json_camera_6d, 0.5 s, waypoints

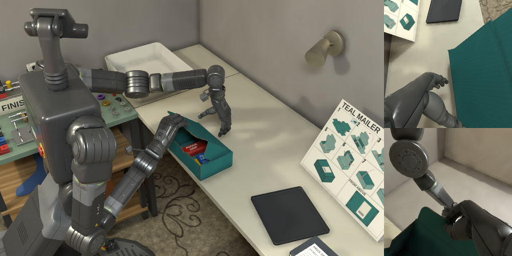R -49 -15 1591, 58 -20 79, 11 -94 -32, 0, tips 16 47 122, 21 61 125, 5 57 125, -12 54 121, -28 58 110. L 76 -12 1734, -44 54 72, -76 -65 3, 94, tips 15 8 124, 21 -101 125, 4 -101 125, -12 -102 122, -28 -101 104. Base. Camera 1894, -2 -80 -60
{"right": {"position": [-0.049, -0.015, 1.591], "rotation": [-0.805, -0.275, 0.525, 0.113, -0.941, -0.319], "gripper": 0.000, "thumb": [0.016, 0.047, 0.122], "index": [0.021, 0.061, 0.125], "middle": [0.005, 0.057, 0.125], "ring": [-0.012, 0.054, 0.121], "little": [-0.028, 0.058, 0.110]}, "left": {"position": [0.076, -0.012, 1.734], "rotation": [-0.482, 0.537, -0.692, -0.760, -0.650, 0.025], "gripper": 0.094, "thumb": [0.015, 0.008, 0.124], "index": [0.021, -0.101, 0.125], "middle": [0.004, -0.101, 0.125], "ring": [-0.012, -0.102, 0.122], "little": [-0.028, -0.101, 0.104]}, "base": [0.000, 0.000, 0.000]}

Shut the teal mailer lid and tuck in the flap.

{"right": {"position": [-0.049, -0.015, 1.592], "rotation": [-0.805, -0.273, 0.526, 0.112, -0.941, -0.319], "gripper": 0.000, "thumb": [0.015, 0.071, 0.110], "index": [0.020, 0.043, 0.117], "middle": [0.005, 0.044, 0.118], "ring": [-0.012, 0.052, 0.120], "little": [-0.028, 0.058, 0.110]}, "left": {"position": [0.075, 0.013, 1.720], "rotation": [-0.481, 0.537, -0.693, -0.762, -0.647, 0.028], "gripper": 0.093, "thumb": [0.015, 0.007, 0.124], "index": [0.021, -0.100, 0.125], "middle": [0.004, -0.101, 0.125], "ring": [-0.012, -0.101, 0.122], "little": [-0.028, -0.101, 0.105]}, "base": [0.000, 0.000, 0.000]}
